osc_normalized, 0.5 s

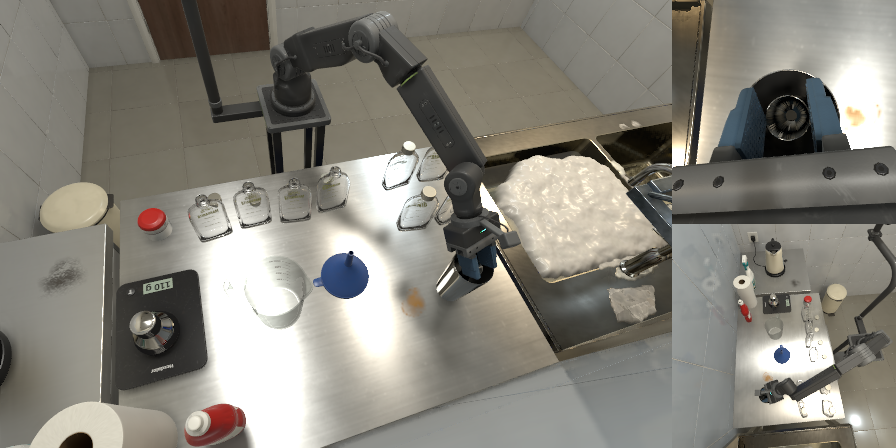R 654 232 154, 67 18 -72, 27 -96 0, 37. Camera 829 -180 770, -47 22 -86, 29 95 9

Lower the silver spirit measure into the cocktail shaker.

[0.002, 0.000, -0.057, 0.000, 0.000, 0.000, 0.00]
